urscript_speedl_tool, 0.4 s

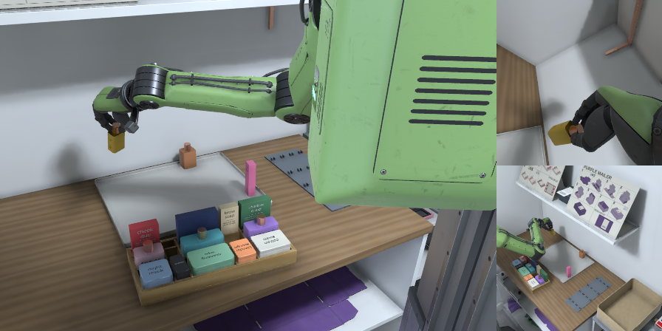R -299 433 971, -8 83 55, -92 -28 29, 11, tips 14 33 124, 23 60 125, 6 59 125, -10 43 56. Base. Camera 662, 1 48 88, 100 -2 0

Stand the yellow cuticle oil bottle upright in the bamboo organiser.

speedl(in_tool([0.098, -0.127, -0.096, -0.44, 0.15, -0.75]), a=5)
rq_move(255)
set_thumb([0.000, 0.000, 0.000])
set_index([0.000, 0.000, 0.000])
set_middle([0.000, 0.000, 0.000])
set_ring([0.000, 0.000, 0.000])
set_base([0.000, 0.000, 0.000])
